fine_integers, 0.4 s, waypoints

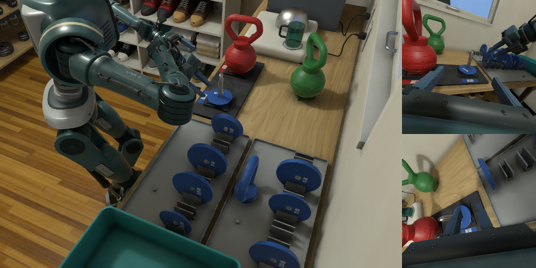R 417 -174 991, 66 -17 -73, -64 -64 -42, 34. L 391 82 972, 55 -83 -11, -83 -56 -1, 110. Base. Camera 189 -1044 1712, 17 67 -72, 97 -24 0
41670,-17428,99096,-24956,12568,-10689,3418,39135,8150,97208,17278,-9325,15578,11000,0,0,0

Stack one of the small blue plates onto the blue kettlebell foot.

42261,-24209,99511,-28613,11365,-9375,3417,39142,8093,97216,17216,-9422,15600,11000,11,32,2
